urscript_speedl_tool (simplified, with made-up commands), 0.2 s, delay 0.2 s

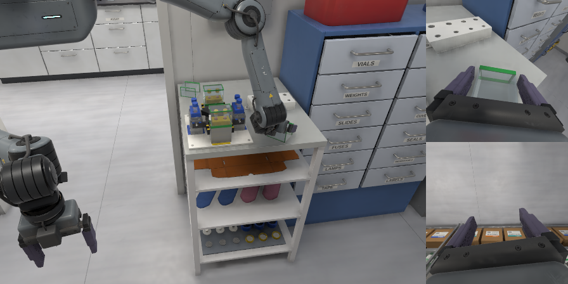R -312 547 363, 0 100 0, 95 0 31, 94. L 269 631 981, 52 50 70, 80 1 -60, 94. Base. Camera 679, -1 59 81, 100 1 0

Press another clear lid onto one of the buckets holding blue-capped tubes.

right: speedl(in_tool([0.000, 0.000, 0.000, 0.00, 0.00, 0.00]), a=5)
right: rq_move(0)
left: speedl(in_tool([-0.022, 0.002, 0.015, 0.02, 0.00, -0.01]), a=5)
left: rq_move(109)
set_base([0.000, 0.000, 0.00])
